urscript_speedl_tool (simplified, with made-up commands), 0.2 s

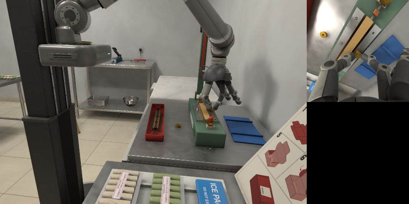R 265 266 775, 0 100 0, 90 0 44, 14, tips 0 -19 176, 30 123 158, 0 18 179, -30 122 160. Base. Camera 366, 1 32 95, 100 -3 0

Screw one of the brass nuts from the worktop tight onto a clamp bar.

speedl(in_tool([-0.002, -0.001, 0.000, 0.00, -0.01, 2.14]), a=5)
rq_move(234)
set_thumb([0.000, 0.000, 0.000])
set_index([0.000, 0.000, 0.000])
set_middle([0.000, 0.000, 0.000])
set_ring([0.000, 0.000, 0.000])
set_base([0.000, 0.000, 0.00])
